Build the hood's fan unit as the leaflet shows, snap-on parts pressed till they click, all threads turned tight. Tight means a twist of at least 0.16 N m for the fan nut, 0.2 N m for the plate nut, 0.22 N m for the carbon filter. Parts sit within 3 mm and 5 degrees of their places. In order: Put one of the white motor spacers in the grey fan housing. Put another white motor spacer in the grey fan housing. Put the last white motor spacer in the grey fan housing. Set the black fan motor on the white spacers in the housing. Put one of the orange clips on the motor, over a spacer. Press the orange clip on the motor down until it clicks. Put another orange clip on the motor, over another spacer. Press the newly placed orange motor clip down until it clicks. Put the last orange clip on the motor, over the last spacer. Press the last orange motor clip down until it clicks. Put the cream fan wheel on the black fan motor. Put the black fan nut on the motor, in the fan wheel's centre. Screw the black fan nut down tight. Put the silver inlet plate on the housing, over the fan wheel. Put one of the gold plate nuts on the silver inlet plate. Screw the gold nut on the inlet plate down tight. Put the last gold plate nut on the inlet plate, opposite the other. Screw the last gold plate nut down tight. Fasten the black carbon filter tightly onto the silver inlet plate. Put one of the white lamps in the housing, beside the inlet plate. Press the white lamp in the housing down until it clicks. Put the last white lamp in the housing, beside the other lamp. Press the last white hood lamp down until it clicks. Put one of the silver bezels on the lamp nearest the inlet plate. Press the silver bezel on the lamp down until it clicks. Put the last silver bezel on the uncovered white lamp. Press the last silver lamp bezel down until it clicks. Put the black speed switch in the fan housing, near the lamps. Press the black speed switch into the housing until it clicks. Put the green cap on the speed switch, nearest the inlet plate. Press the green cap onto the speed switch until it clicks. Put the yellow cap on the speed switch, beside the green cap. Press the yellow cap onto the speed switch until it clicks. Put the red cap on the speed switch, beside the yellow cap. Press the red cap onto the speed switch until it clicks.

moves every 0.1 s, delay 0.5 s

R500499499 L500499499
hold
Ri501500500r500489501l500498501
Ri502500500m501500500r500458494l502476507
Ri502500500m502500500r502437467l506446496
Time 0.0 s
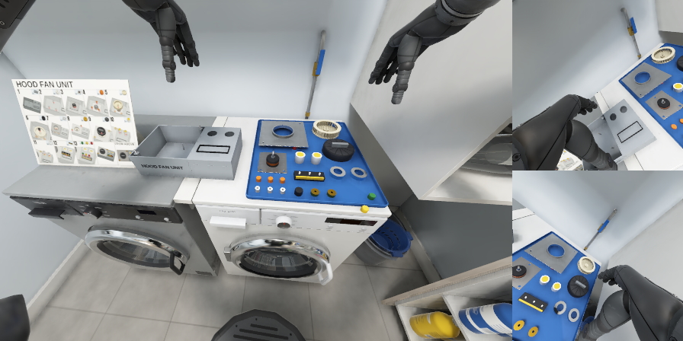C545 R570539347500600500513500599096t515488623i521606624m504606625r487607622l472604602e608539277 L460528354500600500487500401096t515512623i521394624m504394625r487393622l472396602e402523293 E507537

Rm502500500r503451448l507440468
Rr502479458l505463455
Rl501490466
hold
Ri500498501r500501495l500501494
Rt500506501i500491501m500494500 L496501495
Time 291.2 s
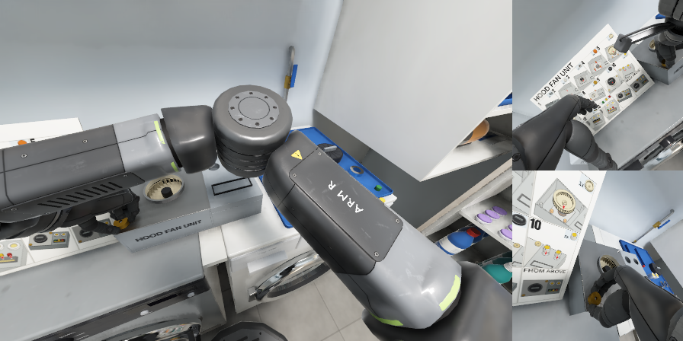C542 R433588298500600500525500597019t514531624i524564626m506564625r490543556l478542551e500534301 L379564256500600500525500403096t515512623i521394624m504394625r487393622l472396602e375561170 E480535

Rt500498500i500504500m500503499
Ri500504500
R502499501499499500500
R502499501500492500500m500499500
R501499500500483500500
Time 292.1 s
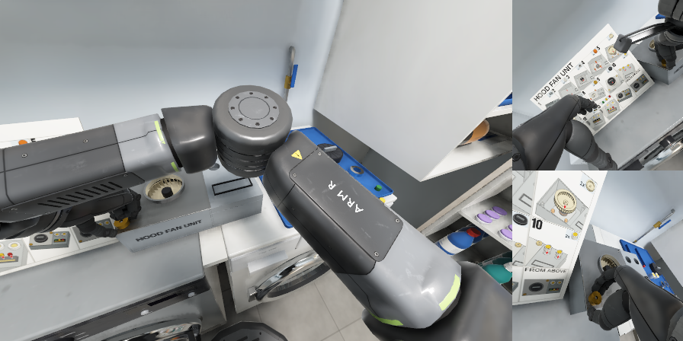C542 R433588298500600500522500598030t515526624i524571625m506569624r490543556l478542551e501534302 L379564256500600500525500403096t515512623i521394624m504394625r487393622l472396602e375561171 E480535

R502500500500442501500
R502500500500442500500
R501499500499444500500i500499500
R501499500499446501500e526519514
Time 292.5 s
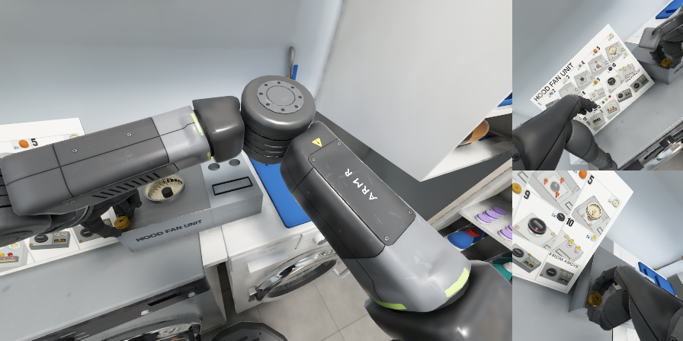C542 R433588298500600500467501595029t515526624i525571626m506568625r490543556l478542551e512533310 L379564256500600500525500403096t515512623i521394624m504394625r487393622l472396602e375561171 E480535

R501498501499464502500
R501499501500482501500m500500501r500499502l500500503
R501499499i499500500r500498506l501498505
Rr500499504l501498506
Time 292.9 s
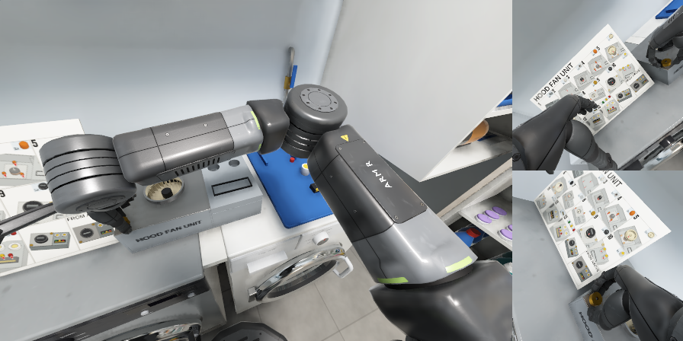C542 R433589298501600500410501544029t515526624i524569626m506568625r490543556l478542551e528539319 L378564256500600500525500403096t515512623i521394624m504394625r487393622l472396602e375562170 E480535

Rl501498503
R501499500r500500502l500499502
hold
R500499500t500503501i500494500m500495500r500499505l500500503
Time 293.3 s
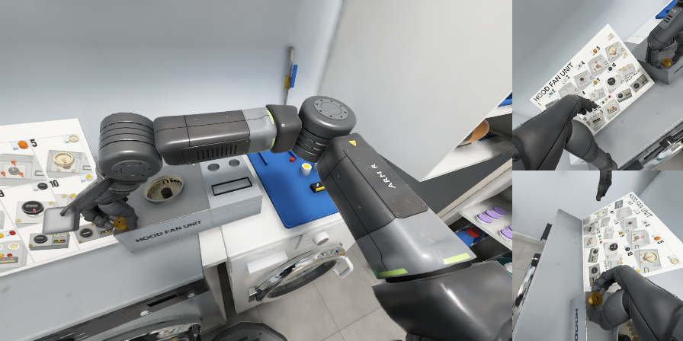C542 R433588298500600500401500513028t515526624i524569626m506568625r490542559l478541554e532542321 L378564256500600500525500403096t515512623i521394624m504394625r487393622l472396602e375562170 E480535

hold
Rt500504500i500494499m500494499
R501499500t500506500i500496500m500499500
Rt501513496i499494498m500494497r500500499l500500499
Rt503527490i498487495m499487494r500500497l500500497
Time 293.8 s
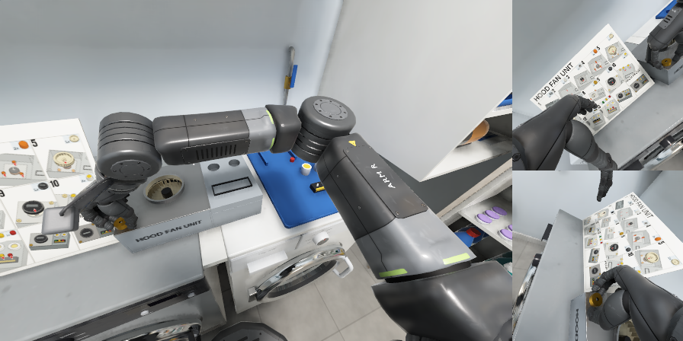C542 R433588298500600500401500513028t515526624i524569626m506568626r490541563l478539558e532542321 L378564256500600500525500403096t515512623i521394624m504394625r487393622l472396602e375562170 E480535

R501499500500501500500t504534485i497483493m499483492l501500497
R501499500500504501500t503525490i498488495m500487494r500500497
R501498500500506501500t503529488i498486495m500485494r500500497l501501498
R501498501500508500500t504532485i497485494m500483492l501500498
R501498501500508500500t503527489i497488496m499486494r500500497l500500498
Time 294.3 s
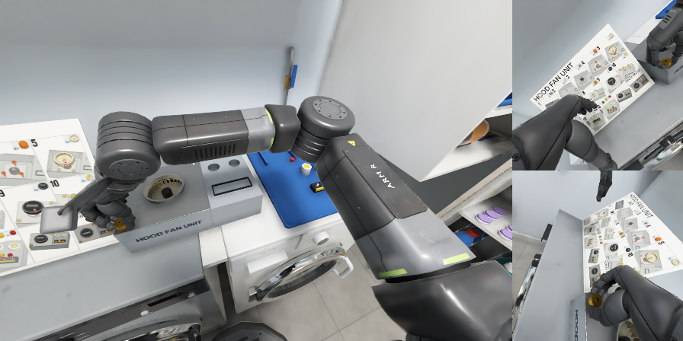C542 R433588298501600500401501513019t515530625i524562625m506564625r490540565l478539559e532542321 L378564256500600500525500403096t515512623i521394624m504394625r487393622l472396602e375562170 E480535

R501498501500508500500m499485493l500500498
R502498502500508500500t500528488i498487495m499483492r500501497l500500498e497491497
R502499502500508500500t500530486i498486494m500482491l500501498
R502498502500508500500t500529487i498487495r500501498l500501498
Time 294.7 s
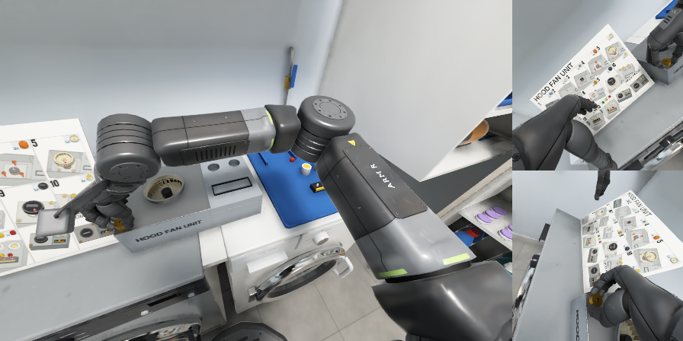C542 R433588298500600500402500518016t515531624i524560625m506564625r490540561l479540556e531542321 L378564256500600500525500403096t515512623i521394624m504394625r487393622l472396602e375562170 E480535

R502498502500508500500i497489496
R502499503500508500500t500528488i497490496r499501499l500501499
R502499503501508500500t500527489m499482492l500501499
R502499503501508500500t501525489i498491496m499483492r500501499
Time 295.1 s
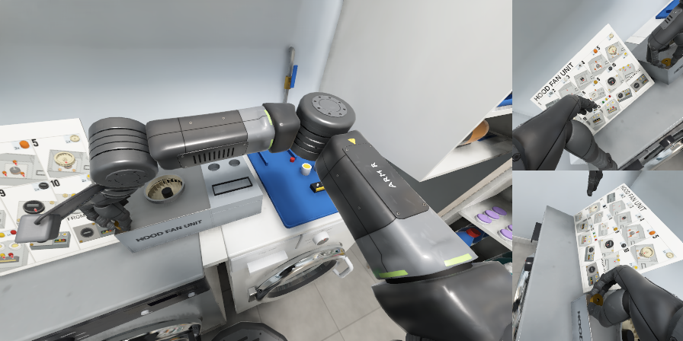C542 R433588297500600499404500528014t517533623i524559624m505564625r490541558l479540553e531539320 L379564256500600500525500403096t515512623i521394624m504394625r487393622l472396602e375562171 E480535

R502499503501508500500t501524490i498492497r500501499
R502499504500507500500t502523491i498493498
hold
hold
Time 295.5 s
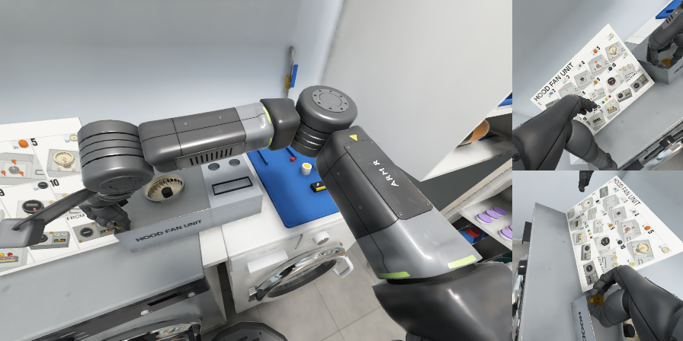C542 R433588297500600499407500537014t515533623i524558624m506564625r490542557l478541552e530537319 L379564256500600500525500403096t515512623i521394624m504394625r487393622l472396602e375561171 E480535

Rt502520493i499494498m500486494
Rt501508498i500497499m500494498
Rt500500499i500501500m499500500
Rt500499500m499501500
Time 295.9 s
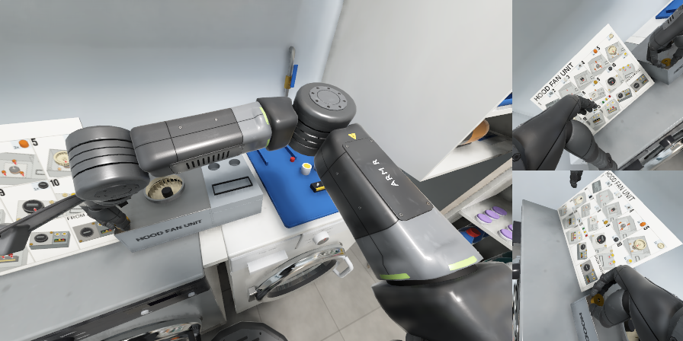C542 R433588297499600500411500545014t514533623i523558624m506565625r490543556l478542551e528536319 L379564256500600500525500403096t515512623i521394624m504394625r487393622l472396602e375561171 E480535

Rt500499500i499502500m500502500
R502499502500501499500t499499500i499501500m500502500
Rt500497500i500504500m500504500
Rt500496500i500505500m500502500r500497503l500500503
Rt501496501i500506500m501500500r500498506l501498505
Rt501498501i500503500r500499505l501497504
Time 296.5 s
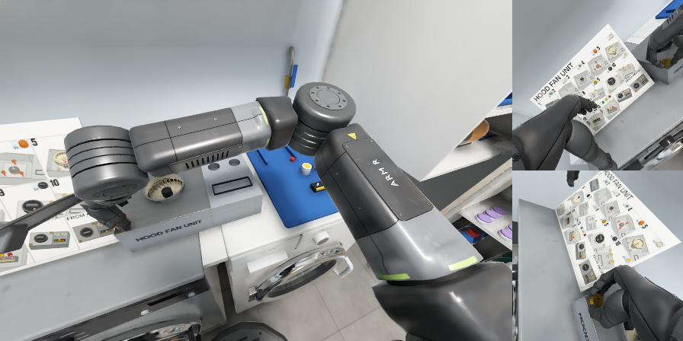C542 R433588297499600500411500546019t514530624i524561625m506566626r490543556l478542551e528536319 L379564256500600500525500403096t515512623i521394624m504394625r487393622l472396602e375561171 E480535

Rt501500500r500500503l501498504
R501499499500494501500r500500502l500499504
R502499500500485501500r500500502l500500503
R502499501500472500500r500500502
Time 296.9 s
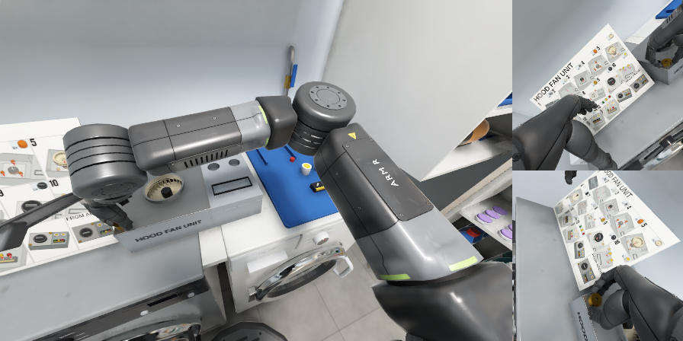C542 R433588298500600500412500547027t514526624i524566625m506569626r490541558l478542553e528536318 L378564256500600500525500403096t515512623i521394624m504394625r487393622l472396602e375561170 E480535

R502499501500462500500r500500502
R501499501500463500500r500500502
R501499501500477501500r500500502
Re499502500
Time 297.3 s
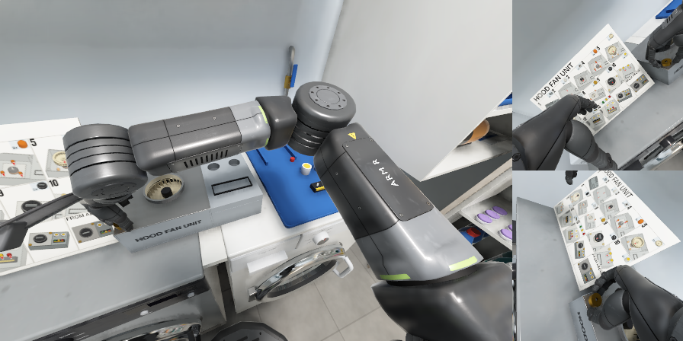C542 R433588298500600500408500539028t515525624i524568625m507568626r490540563l478539559e530538319 L378564256500600500525500403096t515512623i521394624m504394625r487393622l472396602e375561170 E480535

hold
hold
hold
Rt500502500i500498500m500496499
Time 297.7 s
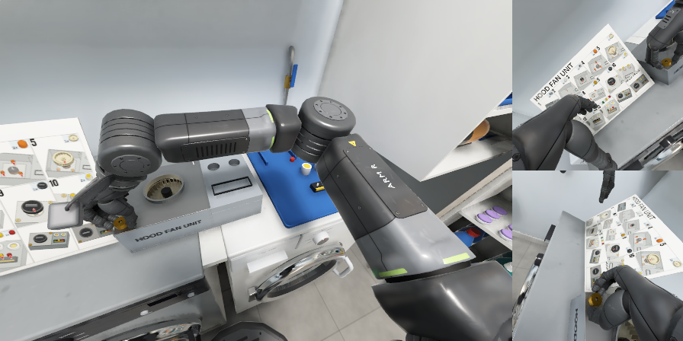C542 R433588298500600500400500499028t515525624i524568625m507568626r490540565l478539559e532545322 L378564256500600500525500403096t515512623i521394624m504394625r487393622l472396602e375561170 E480535

Rt500504500i500496500m500494499
Ri500496500
Rt500504500i500495500m499500500
Rt500499500i500498500m499500500
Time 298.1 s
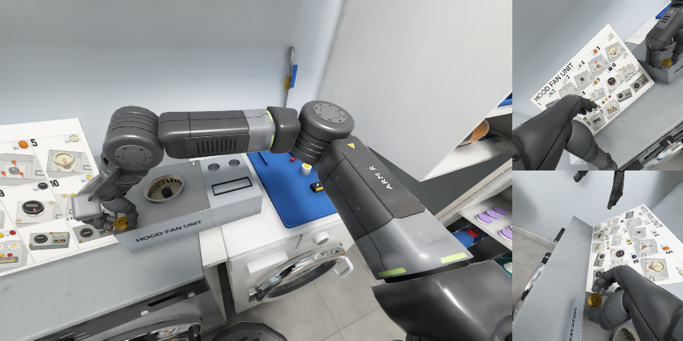C542 R433588298500600500400500496028t515525624i524568625m507568626r490540566l478539559e533544322 L378564256500600500525500403096t515512623i521394624m504394625r487393622l472396602e375562170 E480535

Rt501513496i499494498m499493497r500500499l500500499
Rt503525491i498489496m500488495r500500497l501500497
R501499500500503500500t502522492
R501499500500506500500t503525491i498488496m500489496r500500497l501501497
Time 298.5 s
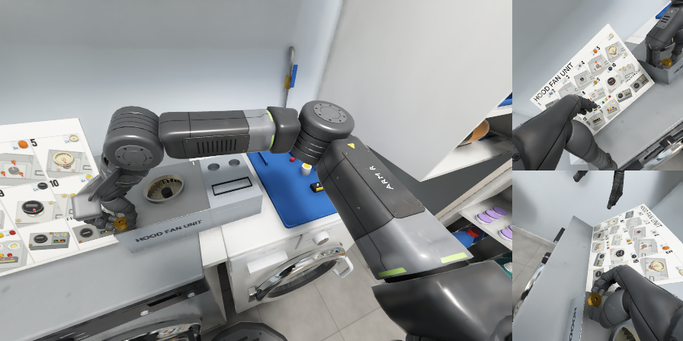C542 R433588298500600500400500496021t515529624i524564626m506565625r490540566l478539559e533544322 L378564256500600500525500403096t515512623i521394624m504394625r487393622l472396602e375562170 E480535

R501499499500507500500t503524491r500500497
R501499499500507500500r500500497l500500498
R501499500500508500500r500500497l500500498
R501499500500508500500t505528489i498487495m499487494r500500497l500500498
R501499500500508500500t506531486i497485494m499485493l500501498
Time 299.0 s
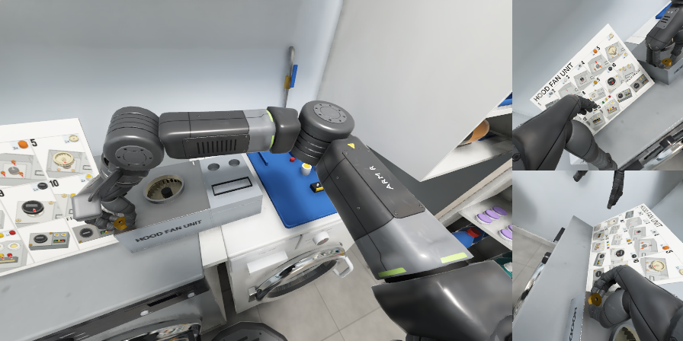C542 R433588298500600500400500498017t515531623i524563625m506562624r490540563l479539557e533544322 L378564256500600500525500403096t515512623i521394624m504394625r487393622l472396602e375562170 E480535

R501499500500507500500t507534484i497483493m499483492r500501498l500501498
R501499500500507500500t508534484
R501499500500507500500t509534484r500501499l500501499
R501499500500508500500r499501499
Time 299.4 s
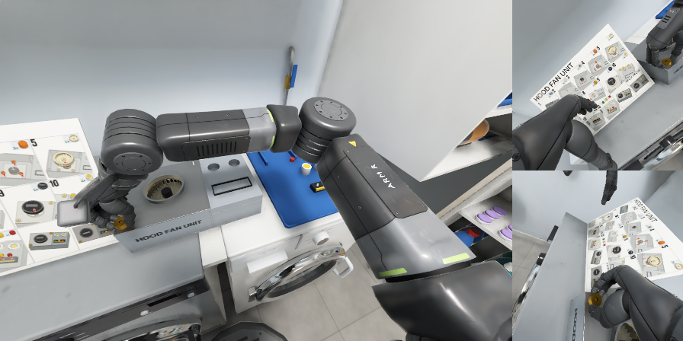C542 R433588298500600500400500508017t513531623i524563625m506563625r490540560l479540554e532542321 L378564256500600500525500403096t515512623i521394624m504394625r487393622l472396602e375562170 E480535

R501499499500508500500
R500499499500508500500t510533485r500501499
R500499499500507500500
R501498500500505500500t512532486i497485495m499484493r500502499
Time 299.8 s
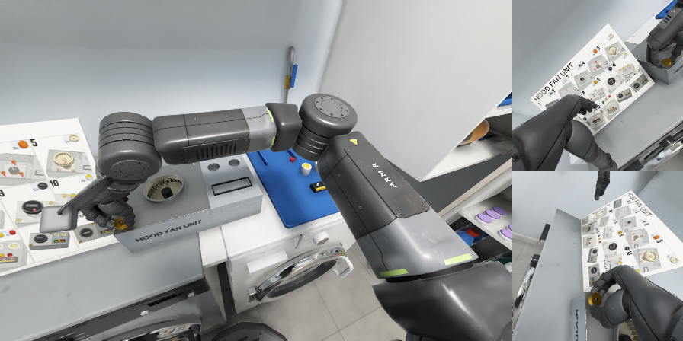C542 R433588298500600499402500517016t512532623i524562625m506562624r490541557l478541552e532541321 L378564256500600500525500403096t515512623i521394624m504394625r487393622l472396602e375562170 E480535

hold
Rt513530487i497486495m499485493
R501499499t513529487m500486493
Rt513528488i497487495m500487494
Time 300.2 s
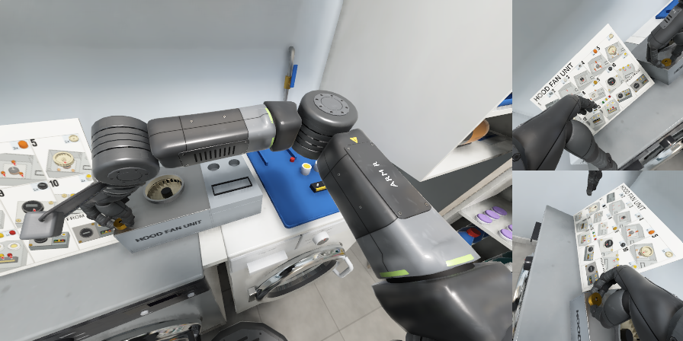C542 R433588298500600499404500528016t510532623i524562624m506562624r490542556l478542551e531539320 L378564256500600500525500403096t515512623i521394624m504394625r487393622l472396602e375562170 E480535

R501499499500502500500t512527489
R501499499500504500500t512527489
R501499498500507500500
R501499498500508500500t513527489i497487495
R501499498500508500500e494493496
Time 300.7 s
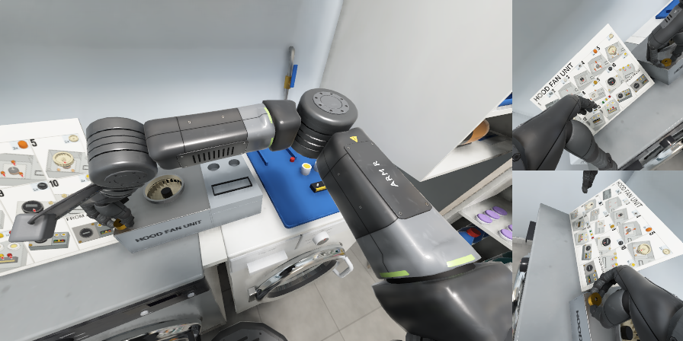C542 R433588298500600499405500530016t512532623i524562625m507562625r490543556l478542551e531539320 L378564256500600500525500403096t515512623i521394624m504394625r487393622l472396602e375562170 E480535

R501499498500508500500t514527489
R501499498500508500500
R500499498500508500500
R500499497500508500500t515528488i497486495
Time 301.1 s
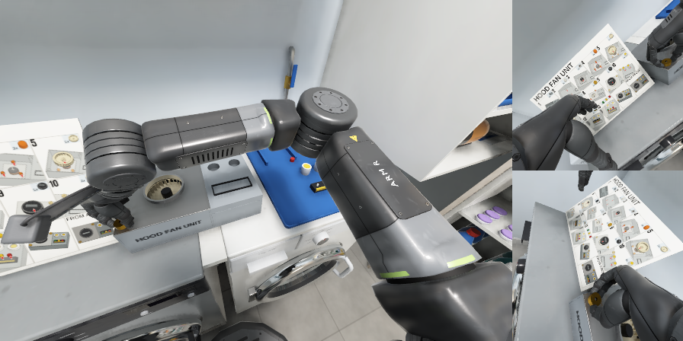C542 R433588298500600499407500537016t512531623i524562625m507562625r490543556l478542551e530538319 L378564256500600500525500403096t515512623i521394624m504394625r487393622l472396602e375562170 E480535

R500499497500508500500t515529487i497484494m499490495
R500499496500508500500
R500499496500508500500
R500499497500506500500m500493497
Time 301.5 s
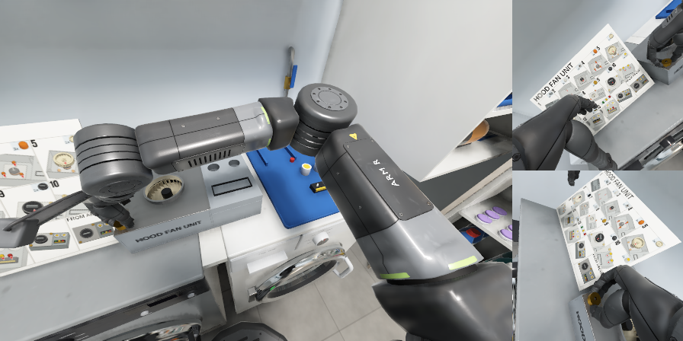C542 R433588299500600500411500546015t512532623i524563625m506560624r490543556l478542551e529536319 L378564256500600500525500403096t515512623i521394624m504394625r487393622l472396602e375562170 E480535

hold
Rt517529487i496483493
R499499497500501500500
hold
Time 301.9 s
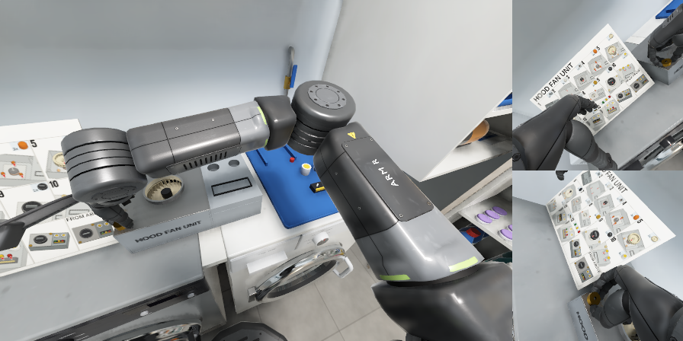C542 R433588299500600500416500554014t511532623i525563625m505559623r490543556l478542551e527535318 L378564256500600500525500403096t515512623i521394624m504394625r487393622l472396602e375562170 E480535

R499499497500502500500
R500499497500504500500t518530486
R499499497500506500500i497482493
R499499497500507500500
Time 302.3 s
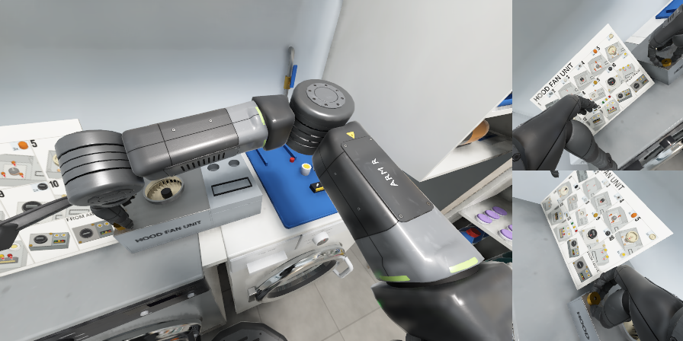C542 R433588299500600500417500556014t511532623i524563625m505559623r490543556l478542551e526535317 L378564256500600500525500403096t515512623i521394624m504394625r487393622l472396602e375562170 E480535

R499499497500508500500t519531485
R499499497500508500500
R499499497500508500500t519530486i495481493e491493494
R499499498500508500500
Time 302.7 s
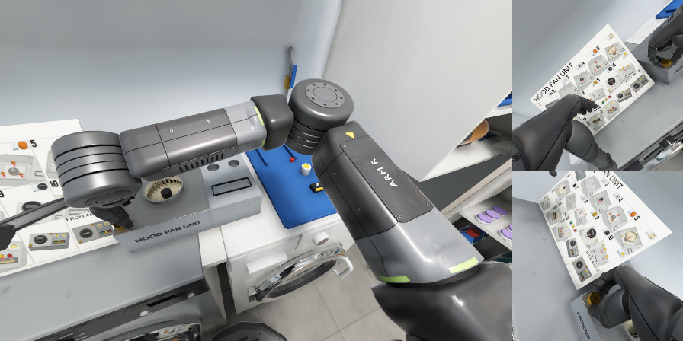C542 R433588299500600500419500559014t511532623i524563625m505559623r490543556l478542551e526535317 L378564256500600500525500403096t515512623i521394624m504394625r487393622l472396602e375562170 E480535

R501499499500508500500t498523490i496481492m501488495
R504498498500508500500t488504499i499490496m501490495
R505498497500508500500t488498502i500493497m501493497
R505498495500508500500t489499502i500490497m500491497
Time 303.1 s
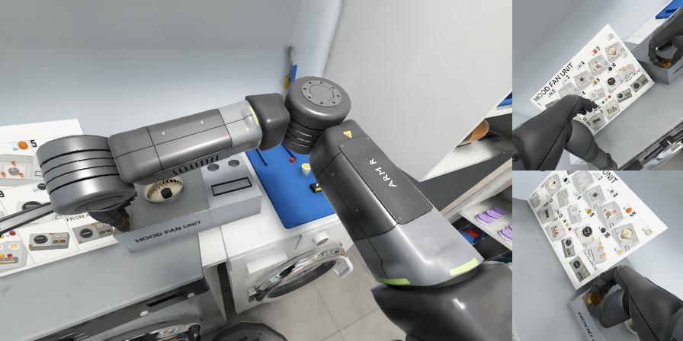C542 R433588298500600500426500567000t532545618i523560624m505560624r490543556l478542551e524533316 L378564256500600500525500403096t515512623i521394624m504394625r487393622l472396602e375561170 E480535

R504499495500507500500t489497504i500491498m499493498
Rt488495504i500492498m499493498
Rt488492505i500493498m500495498
R503500497499500499500t487489506i501495499m500496499
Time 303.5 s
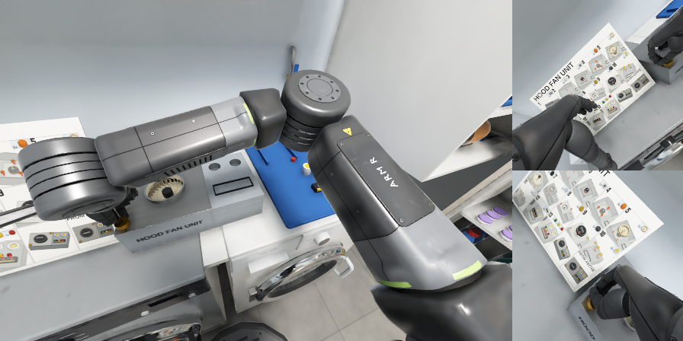C543 R433588298500600500433500574000t529556614i522558624m506556623r490543556l478542551e522531314 L379564255500600500525500403096t515512623i521394624m504394625r487393622l472396602e376561170 E480535

Rt487487506i501497499m500498499
R504500496t486485507i501498500m500499500
Rt486485507i500499500r500499501l501500501
Rt488483507i500500499m501500500r500499502
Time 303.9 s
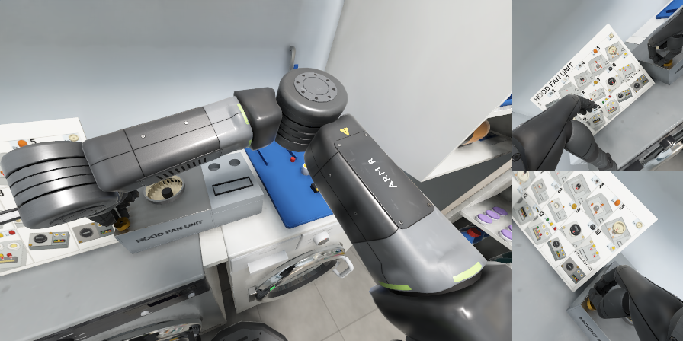C542 R433588298499600500438499578000t529554616i522558625m506557624r490543556l478542551e521531313 L379564255500600500525500403096t515512623i521394624m504394625r487393622l472396602e376561170 E480535

Rt487479507i500504500m500505500r500498503
Rt489473507i501508500m500509500r500498507l500498505
Rt489472507i501509500m500510500r500499504l501497505
Rt487471506r500500503l501498506
Rt485468506r500500502l500500504
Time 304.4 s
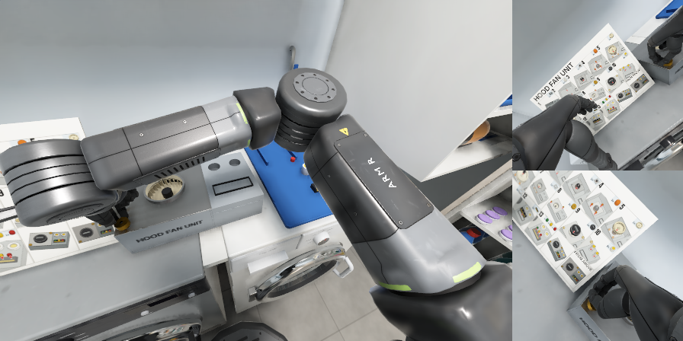C542 R433587298499600499438500579000t529553617i523559626m506558625r490543556l479542552e521531313 L379564256500600500525500403096t515512623i521394624m504394625r487393622l472396602e376561170 E480535

Rt484480501l500500502
Rt497499500r500500502
Rt502507500r500500502
Rt504509500
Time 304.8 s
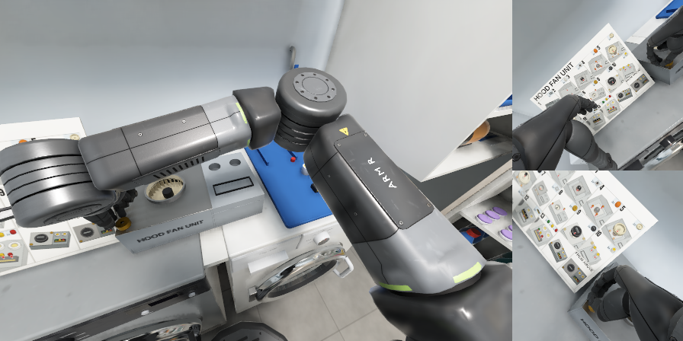C542 R433587298499600499438500579013t526540621i524568625m506568625r490541562l479539557e521531313 L379564256500600500525500403096t515512623i521394624m504394625r487393622l472396602e376561171 E480535

hold
hold
R502499500500496500500t501502500i499499500m500499500
R501499500500488500500t501510498i499495499m500495499r500500499l500500499
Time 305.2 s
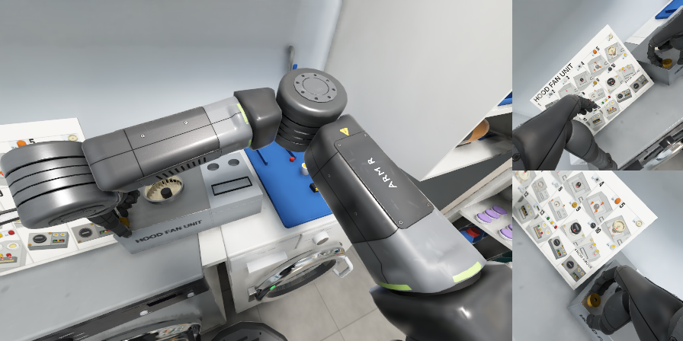C542 R433588298500600499438501578038t511517624i524569625m506569625r490541565l479539559e520531313 L378564256500600500525500403096t515512623i521394624m504394625r487393622l472396602e375561170 E480535

R501499500500479500500t501504499i500498500m500498500r500499500l500501500
R501499500500472501500t500499500i500501500m500501500l500500501e517508510
R501499501500469501500m500502501r500500501l500500501
R501499501500466501500t500498501
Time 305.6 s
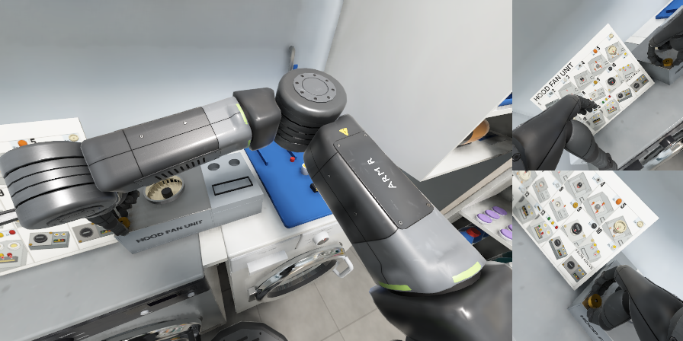C542 R433588298500600499438501578031t514524624i524569625m506569625r490541566l479539559e521531314 L379564256500600500525500403096t515512623i521394624m504394625r487393622l472396602e375561170 E480535

R501499501500473501500
R501499501500485501500
R501499500t500501500
hold
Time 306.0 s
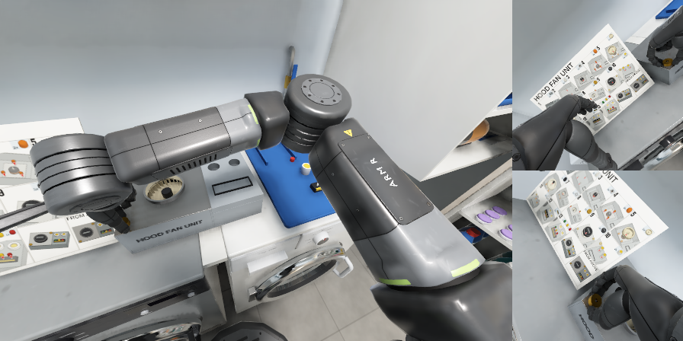C542 R433588298500600499418500557027t515526624i523568625m506568625r490540566l479539560e527534317 L379564256500600500525500403096t515512623i521394624m504394625r487393622l472396602e375561170 E480535

hold
R503499499
R504499498t500502500i500499501m500497500
R503499498i500497501m500495500
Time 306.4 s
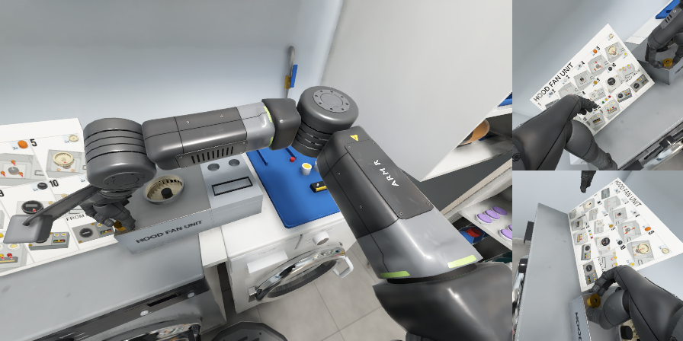C542 R433588298500600499405500530030t515524625i523569625m506568625r490540566l479539560e531538320 L378564256500600500525500403096t515512623i521394624m504394625r487393622l472396602e375562170 E480535

R502499498500499500500i500495500m500495500
R501499499i500493500m500495500
R501500499500500500500t500506499i500497499m500498499
Rt501519494i499492497m499492496r500500498l500500498
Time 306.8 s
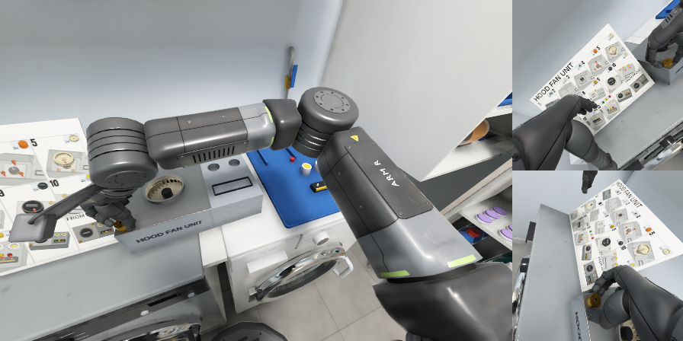C542 R433588298500600499405500530028t515525625i523569625m506568626r490540566l479539560e531538320 L378564256500600500525500403096t515512623i521394624m504394625r487393622l472396602e375562170 E480535

R502500499500501500500t503532488i498487495m499486493r500500497l501500497
R501499500500503500500t504534485i498484494m499484492r500500497
R501499500500506500500t503528489i498486495m500486493r500500497l501501497
R501499500501507500500m500485493r500500497
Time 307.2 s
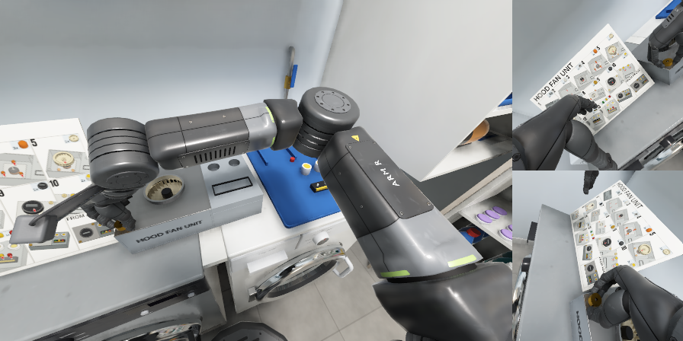C542 R433588297500600499405500530021t515527625i524563626m506563626r490540566l479539560e531538320 L378564256500600500525500403096t515512623i521394624m504394625r487393622l472396602e375562170 E480535

R501498500501507500500t500526490r500500497l500500498
R501498500500507500500r500500497l500500498
R501499501500508500500i498488496m499486494l500500498
R502499501500508500500t501525490i498489496r500501497l500501498
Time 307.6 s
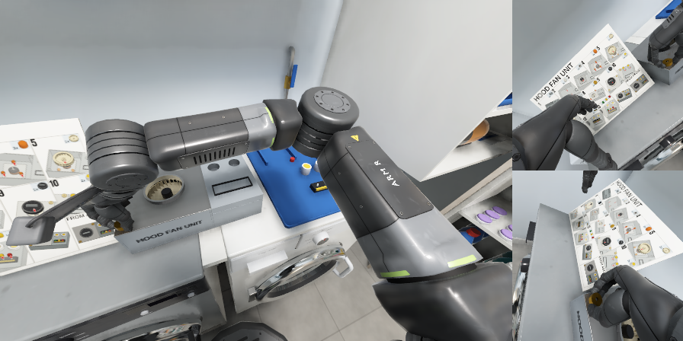C542 R433588297500600499406500534016t517531624i524561625m506563625r490540563l479539557e531538320 L378564256500600500525500403096t515512623i521394624m504394625r487393622l472396602e375562170 E480535

R502499501500508500500l500501498
R502499501500508500500t503528489i498488496m499484493
R502499501500508500500t504530487i498487495m499482492r499501499l500501499e494494496
R502499501500508500500t504531487i498486495l500501499
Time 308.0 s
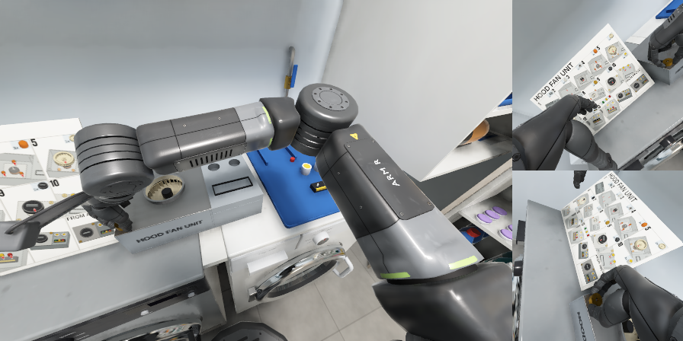C542 R434588297500600499409500542016t516531624i524561625m506563625r491540559l479540554e529537319 L378564256500600500525500403096t515512623i521394624m504394625r487393622l472396602e375562170 E480535

R502499501500508500500t504530487i498487495r499501499
R502499501500508500500t505529488i497488496r500501499
R502499502500507500500t505528489i497490496m499483492
R502499502500505499500t506526489r500501499
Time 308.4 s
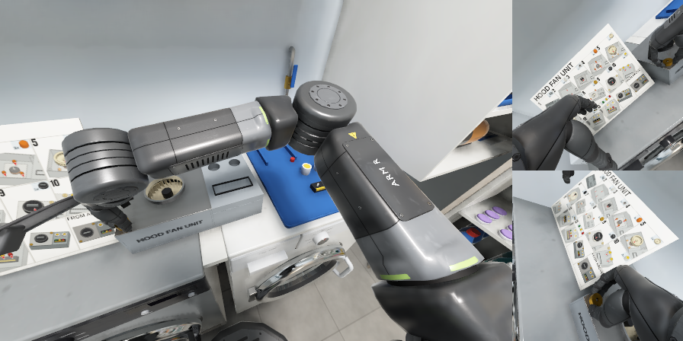C542 R434588297500600500414500551016t514531624i524560625m506563625r490541557l479541552e528535318 L379564256500600500525500403096t515512623i521394624m504394625r487393622l472396602e375561170 E480535

Rt506525491i498491497m499484493
Rt507524491i498492497
Rm498485493
Rt507523492
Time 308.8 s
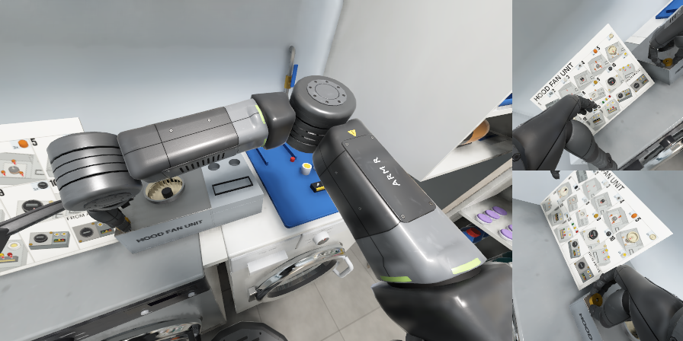C542 R433588297499600500419500559016t513531624i524560625m507564626r490542556l478542551e526534317 L379564256500600500525500403096t515512623i521394624m504394625r487393622l472396602e375561171 E480535

R503499502500502500500i499492497
R503499502500505500500t506524491m499484493
R503499502500507500500t506525491i499491497
R503499502500508500500t506526490i498491496m499483492
R502499502500509500500m499482492
R502499501500509500500i497490496
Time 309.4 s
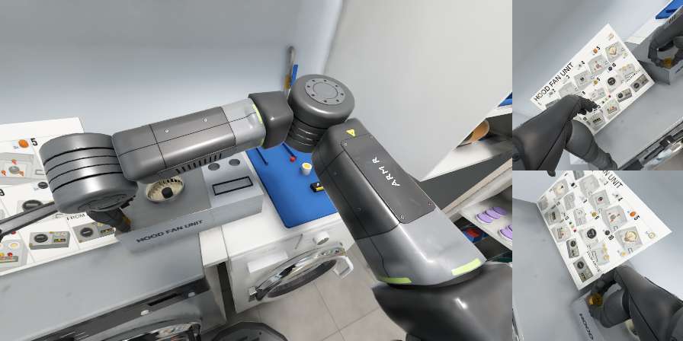C542 R433588297500600500421500561016t514531624i523560625m506564625r490543556l478542551e526533317 L379564256500600500525500403096t515512623i521394624m504394625r487393622l472396602e376561171 E480535

R502499501500508500500t506527489i497488496m500483492
R502499501500508499500t507529488
R502499501500508499500i497487495m500482492
R502499501500508500500t508528488e493493494
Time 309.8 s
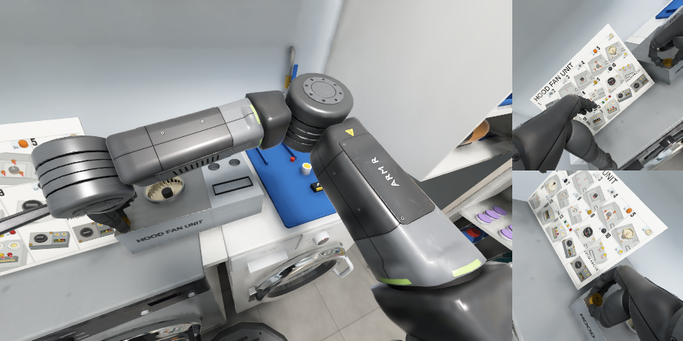C542 R434588297500600499426500568016t514532624i524560624m505563625r490543556l478542551e524533316 L379564256500600500525500403096t515512623i521394624m504394625r487393622l472396602e375561171 E480535

R502499501500508500500i497488496m500483492
R502499501500508500500t509527489i497489496e492501497
R502499501500507500500
Rt510525490m499483492
